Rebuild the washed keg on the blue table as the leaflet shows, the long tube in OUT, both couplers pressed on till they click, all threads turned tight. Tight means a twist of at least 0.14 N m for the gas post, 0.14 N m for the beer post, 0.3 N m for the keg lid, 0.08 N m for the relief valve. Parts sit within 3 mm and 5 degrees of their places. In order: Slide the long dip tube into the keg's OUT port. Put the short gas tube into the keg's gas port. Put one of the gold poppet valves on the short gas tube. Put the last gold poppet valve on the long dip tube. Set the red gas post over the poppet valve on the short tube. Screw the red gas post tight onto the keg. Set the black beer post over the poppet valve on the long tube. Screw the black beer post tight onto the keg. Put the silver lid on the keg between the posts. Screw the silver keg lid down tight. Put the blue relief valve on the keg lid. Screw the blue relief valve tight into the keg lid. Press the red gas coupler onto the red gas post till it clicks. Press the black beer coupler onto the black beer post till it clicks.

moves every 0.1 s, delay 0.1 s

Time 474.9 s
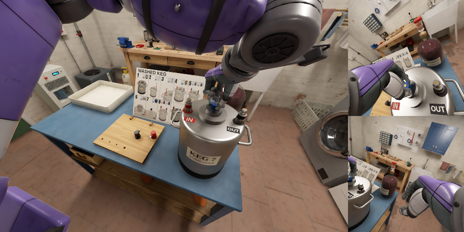C542 R601533286475593526521479595020t515529625i524564625m506564625r490540566e618528184 L531553321500600500502500400014t516464624i524436625m506435625r490459563e458490305 E518543

L500499500500551499500t501490497i500504499m500506498r500500497e453520508
L500499500500550500500t501491497i500503499m500505498
L500499500500550500500t501489496r500499497
L500499500500549499500t502487496i499504499m500506498r500499497e477525505
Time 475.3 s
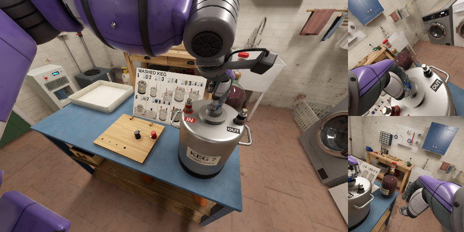C542 R601533286475593526521479595020t515529625i524564625m506564625r490540566e618528184 L531553321499600500427499432014t515465624i524437625m506435625r490459559e436502310 E518543

L501499500500548499500t502486495
L502499501501547499500m500506498r500499498e499539512
L502499501500548500500
L501500500500549500500t501487496m500504498
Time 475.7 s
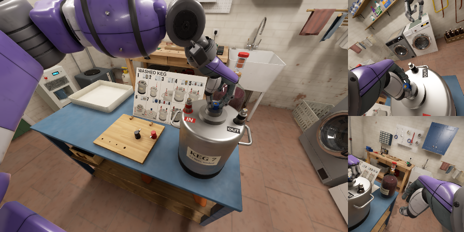C542 R601533286475593527521478595020t515529625i524564625m506564625r490540566e618528184 L530553322500600501401500487014t516466624i523438625m506437625r490458556e433512312 E518543

L502499499500537500500t499495499i500501500m500502500
L502499499500521500500t499500500i500499500m500499500r500501501
L502499498500510500500t499501500m500498500
Lt499501499i500498500m500497500
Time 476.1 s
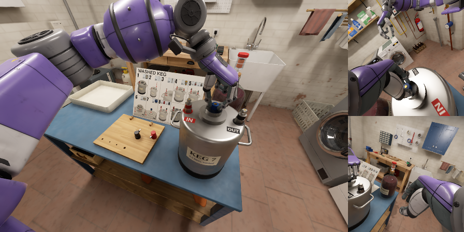C542 R601533286475593526521479595020t515529625i524564625m506564625r490540566e618528184 L530553322501600500408501539016t516467625i523437625m506437625r490458556e439521316 E518543

L501501499t499500499i500497500m500497500
Lt499500499
Li500499500m499500500
L500500500500497501500i500501500m500501500
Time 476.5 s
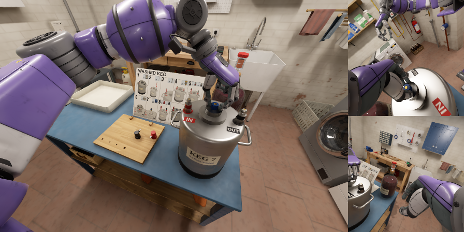C542 R601533286475593526521479595020t515529625i524564625m506564625r490540566e618528184 L531553322501600500409501542022t516471624i523434625m506433625r490458556e440521316 E518543

L500500500500492501500
L500501500500477501500
L500500499500460500500t499499500
L500499499500451500500e479473490
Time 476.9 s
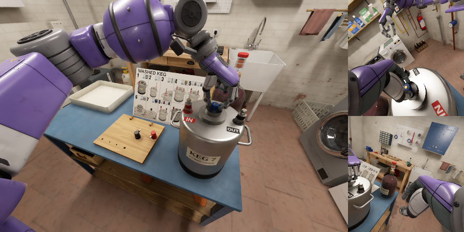C542 R601534286475593526521479595020t515529625i524564625m506564625r490540566e617528184 L531553322500600500404500527021t516470624i523435625m506434625r490458556e438520315 E518543

L500500498499452499500t500502500r500501503
L501500499499451499500i500499500m500499500r500501505
L501500499499451500500r500501506
L501499499500450500500r500500506
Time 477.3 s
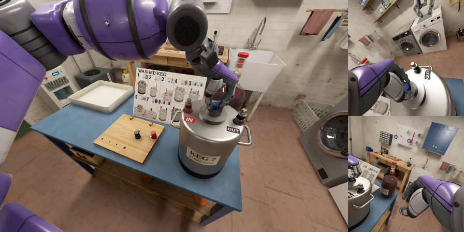C542 R601533286475593526521479595020t515529625i524564625m506564625r490540566e618528184 L531553321500600500415500448022t515472624i523435625m506434625r490460560e435506311 E518543

L501500500500449500500t500501500i500499500e534473495
L501500500500449500500
L501500500500448500500r500500501
L501500500500448500500e549485492
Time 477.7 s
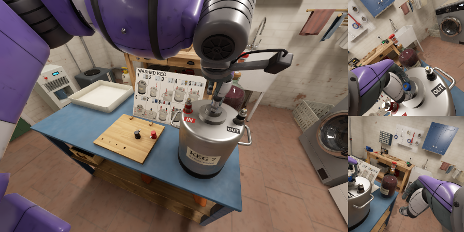C542 R601533286475593526521479595020t515529625i524564625m506564625r490540566e618528184 L531553321500600500464500407024t515472624i523434625m506433625r490459565e447498310 E518543

L501500500499449501500
L501500500499449501500
L501501500499449501500i500499500r500500501e543501490
L501501499500448501500t500495500i500503500m500505500e542497485
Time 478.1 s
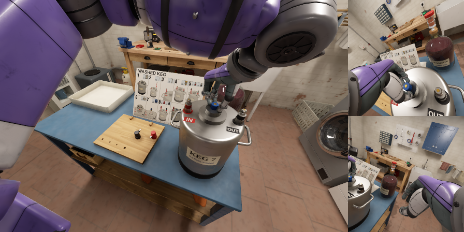C542 R601534286475593526521479595020t515529625i524564625m506564625r490540566e618528184 L531553322501600500548500412024t515473624i523434625m506433625r490460565e471495306 E518543

L501500499500449500500
L501499500500462500500
L500501500500484500500t500496500i500498500m500499500
Lt500496500
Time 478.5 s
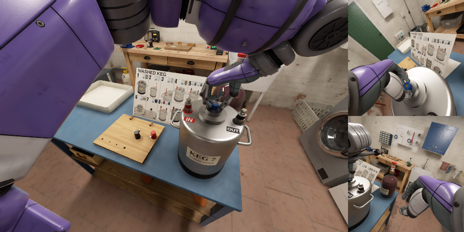C542 R601533286475593526521479595020t515529625i524564625m506564625r490540566e617528184 L531553322500600500589500455018t515468624i524435625m506436626r490460566e481496302 E518543

Lt500499500
L500500500500515500500t500496499i500504500m500504499r500500499
L500500500500537500500t500493497i500506499m500506498r500500497
L499500500500551500500t500494498e466489506
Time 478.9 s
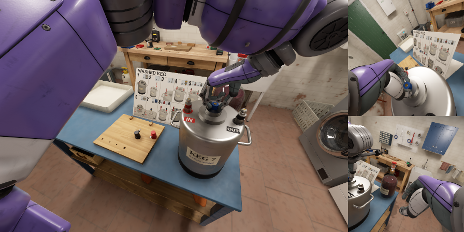C542 R601533286475593526521479595020t515529625i524564625m506564625r490540566e617528184 L531553321500600500587500451017t515466624i524433625m506436625r490460566e480496303 E518543

L500500500500554500500t501493498i499505499r500500497
L500499500500556500500t501492498i499505499m500505499r500500497
L500499500500556499500t501490497e450503510
L501499500500555499500t501489496i499506498m500506498r500500497
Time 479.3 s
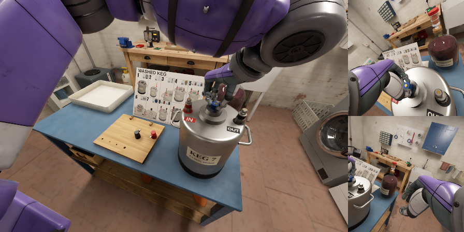C542 R601533286475593527521478595020t515529625i524564625m506564625r490540566e618528184 L531553321500600500515500401014t515465624i524435625m506437625r490459562e458493307 E518543

L501499499500554500500t502487495i499507498m500507497e450515508
L501499499500549500500r500499497
L501499499500541499500r500499497
L502499499500535499500e475517503
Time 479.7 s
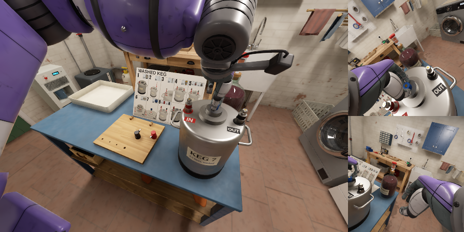C542 R601533286475593526521479595020t515529625i524564625m506564625r490540566e618528183 L530553321499600500449500414013t515465623i523436625m506438625r490459559e443499309 E518543

L502499499499534500500
L502499499499534500500r500499499
L502499498499534499500
L503498498499525499500
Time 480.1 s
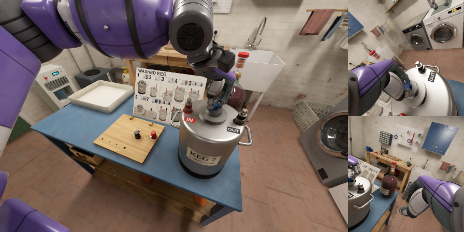C542 R601533286475593526521479595020t515529625i524564625m506564625r490540566e618528183 L530554322500600501413500451013t517465624i523436625m506439625r490458557e433507311 E518543

L503498498499511500500t497487496m500504498r500499499
Le502498500
hold
hold
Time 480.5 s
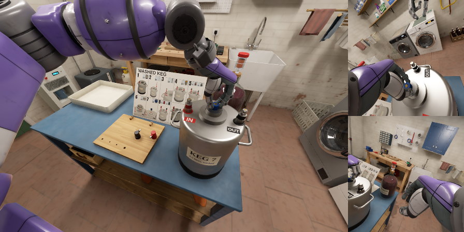C542 R601533286475593526521479595020t515529625i524564625m506564625r490540566e618528184 L530553322500600501404501472012t519465624i523437625m506440625r490457556e432510312 E518543

L502499497499502500500t495487495i500505498
L502499497499510500500
L502499497499519500500
L503499497499524500500
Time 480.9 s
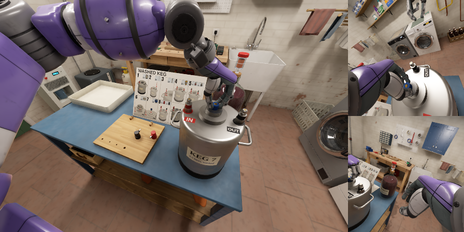C542 R601533286475593526521479595020t515529625i524564625m506564625r490540566e618528184 L530553322501600501402501479012t518465624i524437625m505440625r490457555e432511312 E518543

L503499497499525501500
L502499497498525501500t494488496e514508505
L502499497498524500500
L502498496499516500500t490489496m501502499
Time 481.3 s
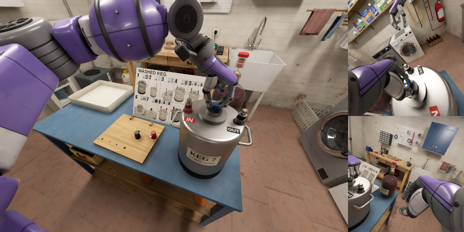C542 R601533286475593526521479595020t515529625i524564625m506564625r490540566e618528183 L530554323501600501402500518011t521465623i524436625m505441624r490457555e436517314 E518543

L502498495
hold
hold
Lt489491497i499505499m501499500
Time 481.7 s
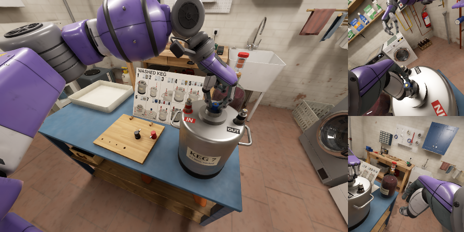C542 R601533286475593526521479595020t515529625i524564625m506564625r490540566e618528183 L530554323501600502404500526012t522465624i524435625m505442624r490457555e437518314 E518543

Lt492494498i499503499
Lt497498500i500501500
Lt500501500i501500500m500499500
Li500499500m500498500
Lt499502500i500498500m500497500
Lt499502500i500497500m500497500
Lt498506500i500494500m500493500r500501502
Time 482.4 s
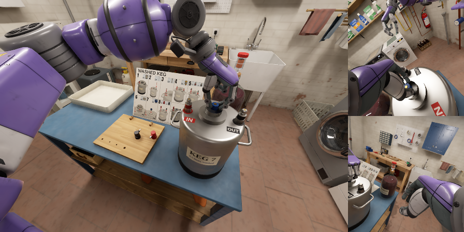C542 R601533286475593526521479595020t515529625i524564625m506564625r490540566e618528184 L531553322501600501404501527017t522468624i524434625m505439625r490457555e437518315 E518543

Lt496509500i500493500m501488500r500501505
Lt495509500i500495500m501491500r500501505
Lt495506500i500499500r500501505
L500499500t497504500i499500500m501498500r500501505
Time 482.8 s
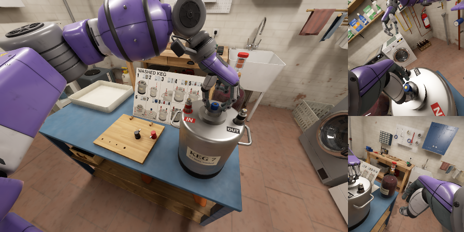C542 R601533286475593526521479595020t515529625i524564625m506564625r490540566e618528184 L531553322501600501404500527034t518476624i524427625m506428625r490458560e437518315 E518543

L499489501t498504500i499499500m501498500r500501505
L496479503r500501503
L484478509500502500500r500501502
L471483517
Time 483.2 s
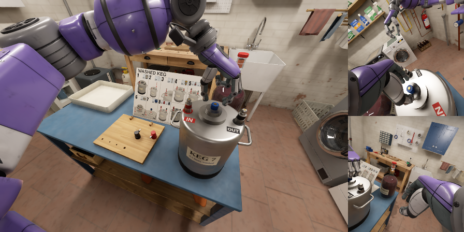C542 R601534286475593526521479595020t515529625i524564625m506564625r490540566e617528184 L528546323501600500404501528040t516481624i523426625m507426625r490460566e436516314 E518543

L461491524500503501500e479501495
L457497527500503501500e477502494
L456500527500503500500
L456502527500503500500
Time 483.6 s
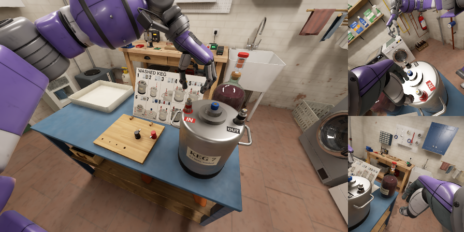C542 R601533286475593527521478595020t515529625i524564625m506564625r490540566e618528184 L510544334501600500405501532040t515481624i523426625m507426625r490460566e426518312 E518543

L456506526500503501500
L457510524500503501500e484506493
L459517521
L461524518500502500500
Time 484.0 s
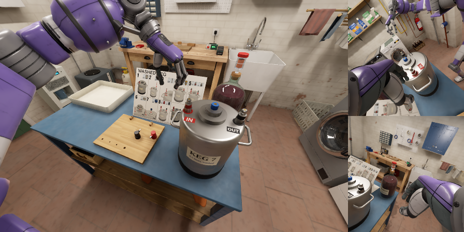C542 R601533286475593526521479595020t515529625i524564625m506564625r490540566e618528184 L493547344501600500407500536040t515481624i523426625m507426625r490460566e420520310 E518543

L466534513500503500500
L473541508500503501500
L480546502500503501500e488516495
L486548498500503500500e488515493
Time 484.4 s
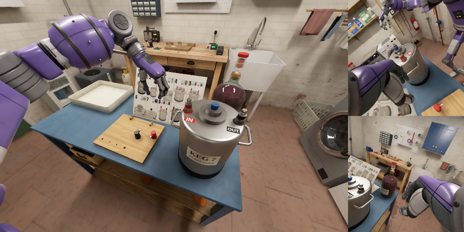C542 R601533286475593526521479595020t515529625i524564625m506564625r490540566e618528184 L479565348500600500408500540040t515481624i523426625m507426625r490460566e412529306 E518543

L488551496500503500500
L490549496500503500500
L493550497
L494551498500502500500
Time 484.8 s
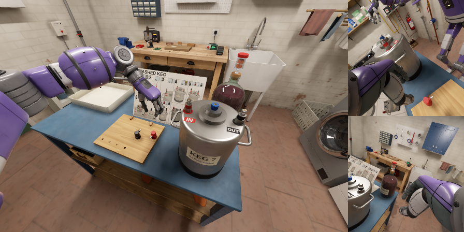C542 R601534286475593526521479595020t515529625i524564625m506564625r490540566e618528184 L475585347501600500410501544040t515481624i523426625m507426625r490460566e409535304 E518543

L496548499e501515499
L498544499
L499535499
L499525500
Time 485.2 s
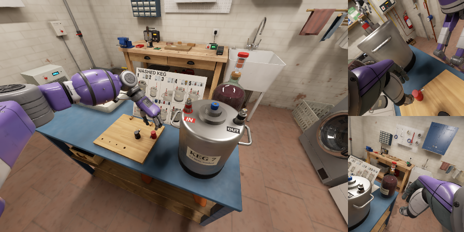C542 R601533286475593526521479595020t515529625i524564625m506564625r490540566e618528184 L473605346500600499411501545040t515481624i523426625m507426625r490460566e409543304 E518543

L500513500
L500504500
hold
hold
L500507500
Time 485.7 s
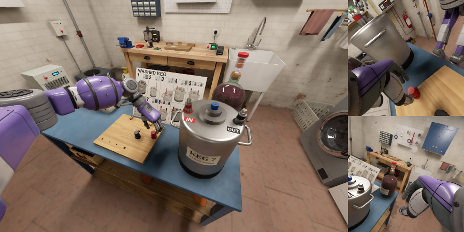C542 R601533286475593526521479595020t515529625i524564625m506564625r490540566e618528184 L473610346500600500411501545040t515481624i523426625m507426625r490460566e410546304 E518543

L501514501
L501517501
L500517500
L500515500
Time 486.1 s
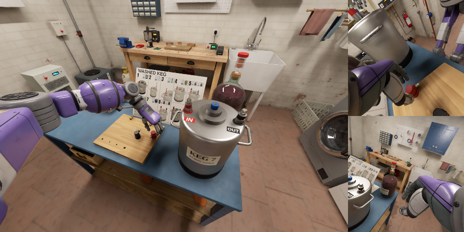C542 R601533286475593526521479595020t515529625i524564625m506564625r490540566e618528184 L473616347501600500411501545040t515481624i523426625m507426625r490460566e412549304 E518543

L500513500
L500507500
hold
hold
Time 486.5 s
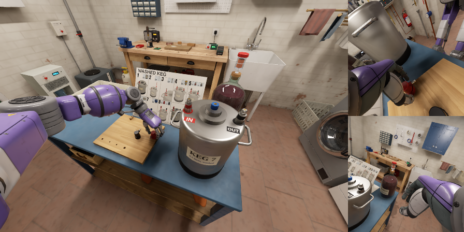C542 R601533286475593526521479595020t515529625i524564625m506564625r490540566e618528184 L473620347501600500411501545040t515481624i523426625m507426625r490460566e413551304 E518543

L500500500t500497500i500502500m500502500
Lt500495500i500504500m500504500
hold
Lt499496500i500504500m500504500
Lt499497500i500504500m500504500
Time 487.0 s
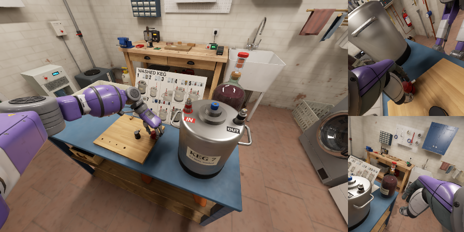C542 R601533286475593526521479595020t515529625i524564625m506564625r490540566e618528184 L473621347500600500411501545031t515476624i523430625m507430625r490460566e413551304 E518543

Lt500497500
Lt500497500i500504500m500504500
Lt500496500i500504500m500504500
Lt500496500
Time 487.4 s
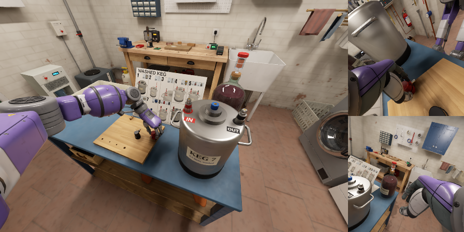C542 R601533286475593526521479595020t515529625i524564625m506564625r490540566e618528184 L473620347500600500411501545023t515473624i523435625m507435625r490460566e413551304 E518543

Lt500496500i500504500m500504500
Lt500499500i501500500m500499500
Lt501489497i500504499m499504499r500500499
Lt502479493i499509497m499509496r500500497
Lt503473489i498513495m499513494
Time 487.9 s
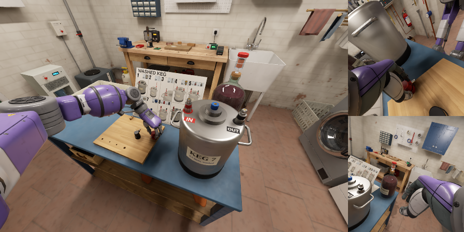C542 R601533286475593526521479595020t515529625i524564625m506564625r490540566e618528184 L473620347500600500411501545021t515471624i524436625m506436625r490460566e413551304 E518543

Lt502475490i498514495r500500497
L500497500t502475490i497515495m500513494r500500497
L500493500e498494500
L500488500r500500497e497491501
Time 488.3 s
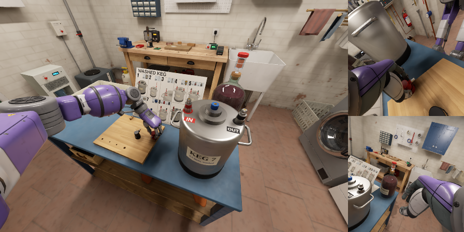C542 R601533286475593526521479595020t515529625i524564625m506564625r490540566e618528184 L473620347500600500411501545017t515468623i524437625m506437625r490460562e412551304 E518543

L500486500r500499497
L500486500
L500487500
L500492500r500499498
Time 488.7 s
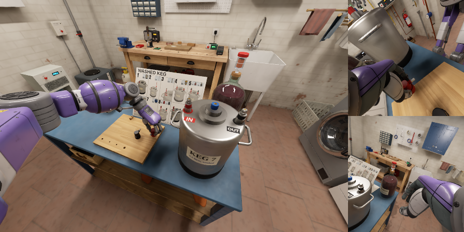C542 R601533286475593526521479595020t515529625i524564625m506564625r490540566e618528184 L473614347500600500411500545017t515468624i524436625m506437625r490459558e411547304 E518543

hold
hold
Lr500499499
L500498500
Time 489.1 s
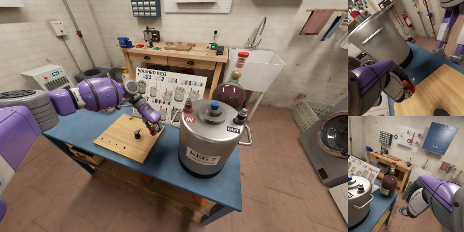C542 R601533286475593526521479595020t515529625i524564625m506564625r490540566e618528184 L473612347500600500411501545017t515468624i524436625m506437625r490458557e411546304 E518543

L500488500
L500476500
L500468500500496500500
L501465500500491500500
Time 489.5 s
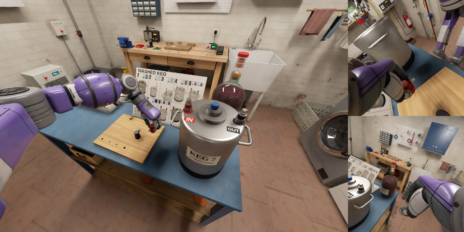C542 R601533286475593526521479595020t515529625i524564625m506564625r490540566e618528184 L473603347500600500410500543017t515468624i524436625m506437625r490457556e409543303 E518543

L501467500500484500500e485483492
L502472500500478500500
L502475501500475500500
L503476501500475500500
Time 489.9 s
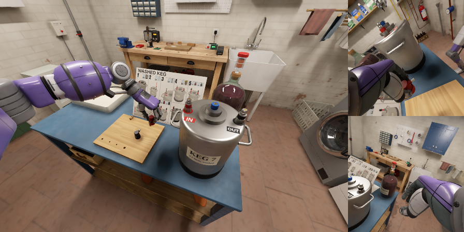C542 R601533286475593526521479595020t515529625i524564625m506564625r490540566e618528184 L473592347500600500402500519017t515468624i524436625m506437625r490457556e403538300 E518543

L504476501500475499500
L504475501500475499500
L504475502500475499500
L505475502500475500500
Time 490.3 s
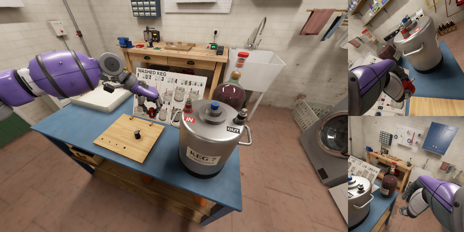C542 R601533286475593526521479595020t515529625i524564625m506564625r490540566e618528184 L475581347500600501402501481017t515468624i524436625m506437625r490457556e397534295 E518543

L505476501500475500500
L505475501501474499500e496487496
L505476502500474499500
L505475502500474500500
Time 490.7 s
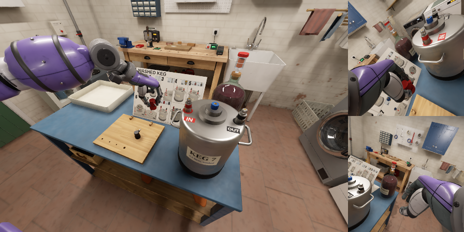C542 R601533286475593526521479595020t515529625i524564625m506564625r490540566e618528184 L477569348500600502419501441017t515468624i524436625m506437625r490457556e395528293 E518543

L506475501500475500500
L506475501500475500500
L507477500500475500500
L508477499500474499500
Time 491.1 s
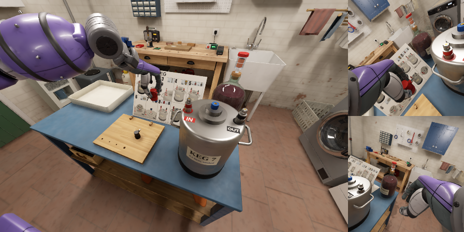C542 R601533286475593526521479595020t515529625i524564625m506564625r490540566e618528184 L480558349499600502446501416017t515468624i524436625m506437625r490457556e399523296 E518543

L509476499500474499500
L510477498500474500500t501476491
L512478496500475500500e526480515
L513479494500475500500e528478514
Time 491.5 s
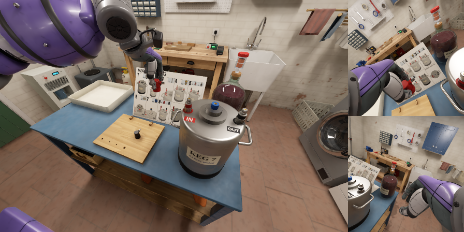C542 R601533286475593526521479595020t515529625i524564625m506564625r490540566e618528184 L484548348500600502482502402017t515469624i524437625m506437625r490457556e408517302 E518543

L515481493500474500500e531479514
L516485491500475500500e534481513
L518487489500475500500e538479511
L520490488500474500500e539474507
